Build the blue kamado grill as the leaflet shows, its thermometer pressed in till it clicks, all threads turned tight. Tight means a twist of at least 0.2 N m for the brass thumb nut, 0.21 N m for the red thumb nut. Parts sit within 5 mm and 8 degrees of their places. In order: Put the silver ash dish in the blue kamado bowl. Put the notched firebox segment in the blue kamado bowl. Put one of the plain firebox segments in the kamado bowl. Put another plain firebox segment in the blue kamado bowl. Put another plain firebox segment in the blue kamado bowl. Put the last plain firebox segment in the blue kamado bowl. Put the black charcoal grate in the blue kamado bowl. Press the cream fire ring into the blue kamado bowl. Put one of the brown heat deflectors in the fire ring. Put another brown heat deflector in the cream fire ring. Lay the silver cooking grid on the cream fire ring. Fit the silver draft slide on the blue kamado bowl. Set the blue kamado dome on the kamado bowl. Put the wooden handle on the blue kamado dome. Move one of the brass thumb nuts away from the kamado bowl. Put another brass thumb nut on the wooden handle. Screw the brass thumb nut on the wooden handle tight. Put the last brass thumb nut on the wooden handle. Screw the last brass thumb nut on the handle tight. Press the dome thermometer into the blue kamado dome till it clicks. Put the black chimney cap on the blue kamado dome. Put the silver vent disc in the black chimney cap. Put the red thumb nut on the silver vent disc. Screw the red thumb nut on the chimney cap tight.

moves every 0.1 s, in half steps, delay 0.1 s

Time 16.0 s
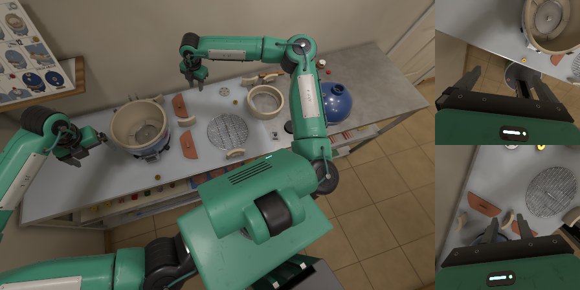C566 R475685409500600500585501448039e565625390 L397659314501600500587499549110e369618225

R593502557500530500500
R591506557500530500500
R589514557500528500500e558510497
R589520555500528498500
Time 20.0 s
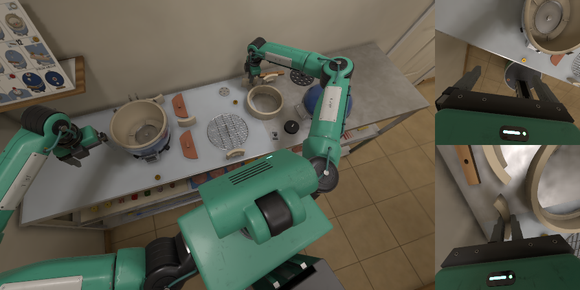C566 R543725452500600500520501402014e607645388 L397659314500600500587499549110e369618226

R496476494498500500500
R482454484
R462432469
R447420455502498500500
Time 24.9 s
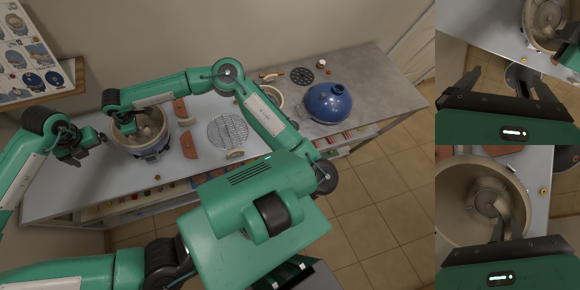C566 R415690350501600501529500404014e506623364 L397659314500600500587499549110e369618226

R506524486500502502500
R508538484498502502500
R510548484498504502500
R508558488
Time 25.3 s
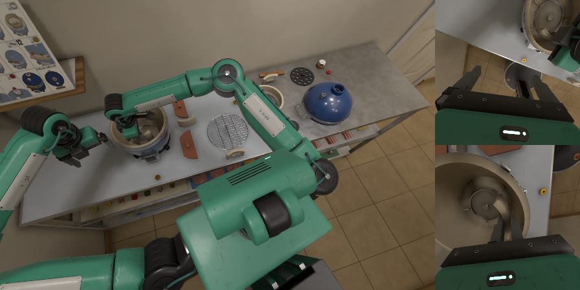C566 R415695348500600500529500404014e506625365 L397659314500600500587499549110e369618226

R504560496
R502558498
R502554500
R502542502
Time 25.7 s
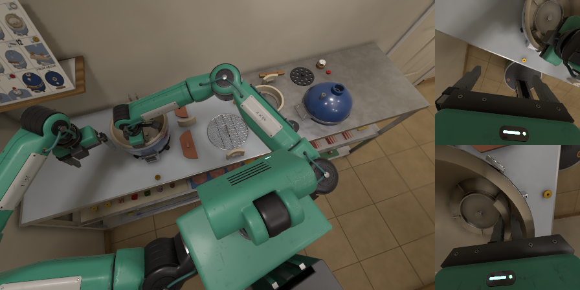C566 R416708347499600500527500404014e505631366 L397659314500600500587499549110e369618226

R502526504
R502510502
hold
hold
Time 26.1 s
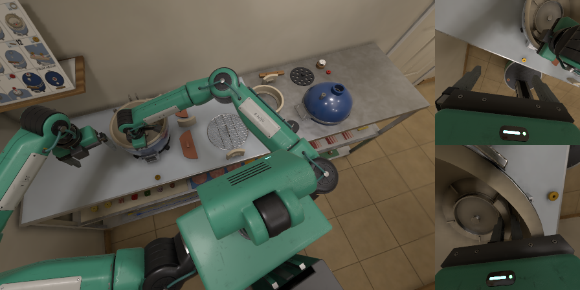C566 R415715347499600499527500404014e504635366 L397659314500600501587499549110e369618226

hold
R502498500
hold
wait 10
R502498500500500500510 L504498500500500500460
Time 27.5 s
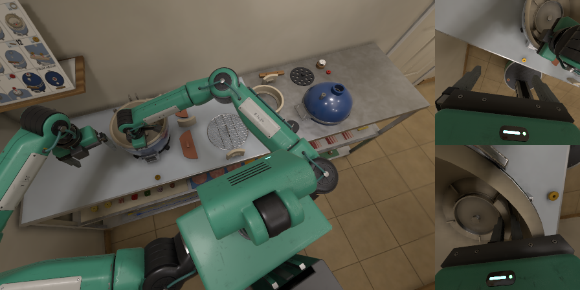C566 R415715347499600500527500404014e504635366 L397659314500600500587499549110e369618226

R502498500500500500505 L504498500500500500460
L502498498500500500460
R504498498 L502498498500500500460
L504496498500500500468
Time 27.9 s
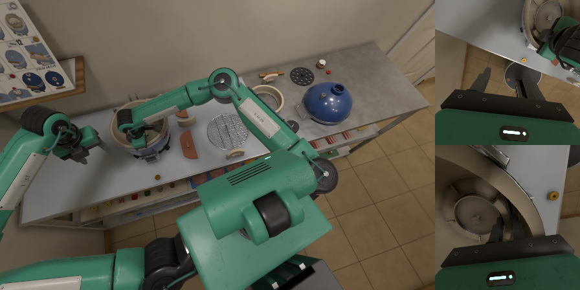C566 R415715348499600499527500404019e504635366 L397659314501600500587499549066e369618226

L504496500
R502496500
R502484500
R504470498
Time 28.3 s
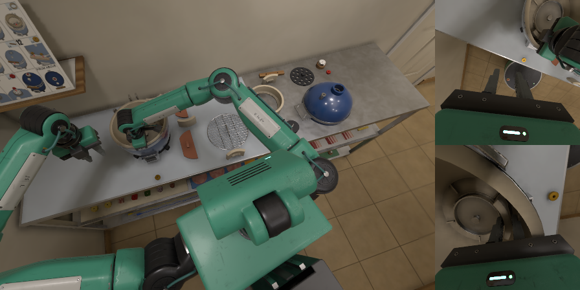C566 R415715347499600499527500404019e504635366 L397659314501600500587499549034e369618226

R504456498
R504448498
R504450498
R504458498500498500500
